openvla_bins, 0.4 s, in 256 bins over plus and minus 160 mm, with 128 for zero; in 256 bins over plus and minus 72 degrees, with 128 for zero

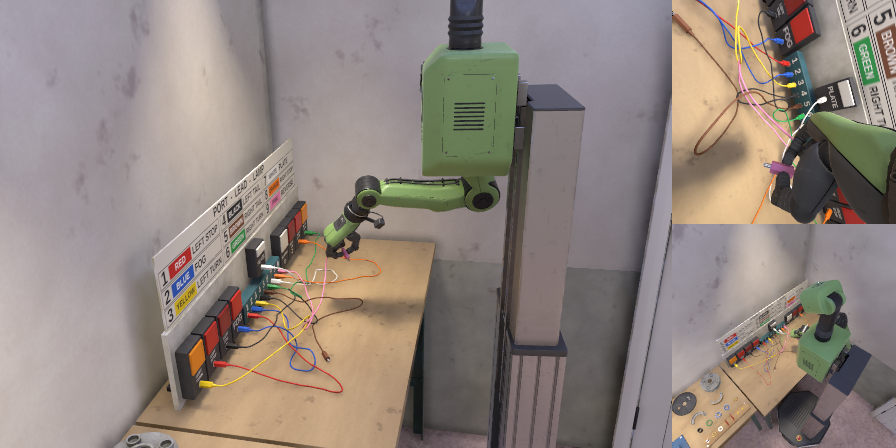R 24 85 1684, 18 62 76, -94 33 -5, 1, tips 18 34 107, 19 56 107, 6 45 62, -10 43 55. Base. Camera 877, -4 -92 -39

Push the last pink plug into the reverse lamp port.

99 122 163 115 171 160 1 128 128 128 128 127 127 128 128 128 128 128 129 128 128 128
